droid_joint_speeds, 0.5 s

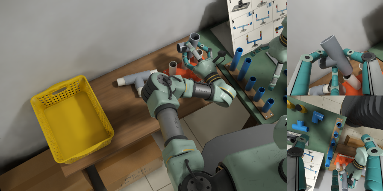R joints 101 46 -82 121 -118 124 124, 402 -202 239, 0 0 -100, 0 100 0, 142, tips 0 -82 147, 71 41 147, -71 41 147. L joints 80 4 -120 97 47 -139 -105, 622 12 149, 98 18 2, 18 -97 -15, 44, tips 0 32 145, 20 -16 146, -28 -16 146. Torso joints 342. Base. Camera -81 363 1223, 45 -10 -89, -26 -96 -3

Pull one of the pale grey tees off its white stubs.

[0.00, 0.00, 0.00, 0.00, 0.00, 0.00, 0.00, 0.00, 0.000, 0.000, 0.000, 0.000, 0.000, 0.000, 0.000, 0.000, 0.000, 0.00, 0.02, 0.02, 0.03, -0.01, -0.02, 0.03, 0.79, 0.000, -0.003, -0.002, 0.000, -0.002, 0.001, -0.001, 0.000, 0.002, 0.000, 0.000, 0.001, 0.004]
